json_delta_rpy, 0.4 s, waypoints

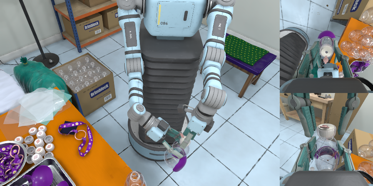R 568 36 173, 44 80 -40, 90 -41 17, 61. L 562 49 231, 8 -21 -98, 87 -46 17, 52. Camera 988 -116 943, -68 -3 -73, -5 100 1

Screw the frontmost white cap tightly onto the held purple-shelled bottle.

{"right": {"position": {"x": -0.3, "y": 0.0, "z": 0.4}, "rotation": {"roll": -0.1, "pitch": -0.1, "yaw": -0.1}, "grip": 0.42}, "left": {"position": {"x": 0.2, "y": 0.1, "z": 0.4}, "rotation": {"roll": 0.0, "pitch": -0.3, "yaw": 0.0}, "grip": 0.26}}
